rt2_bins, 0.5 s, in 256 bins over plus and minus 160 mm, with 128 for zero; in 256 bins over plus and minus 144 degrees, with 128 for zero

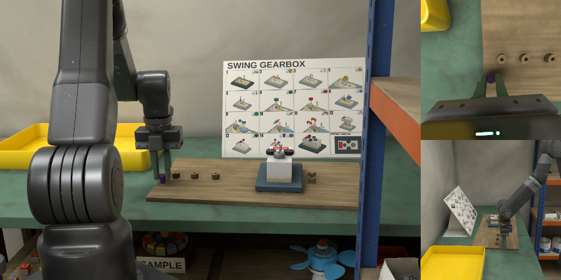R 456 232 37, 0 0 -100, 54 -84 0, 18. Base. Camera -322 -582 467, 73 61 -30, 63 -77 -4

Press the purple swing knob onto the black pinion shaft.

0 171 79 163 128 128 127 255 128 128 128
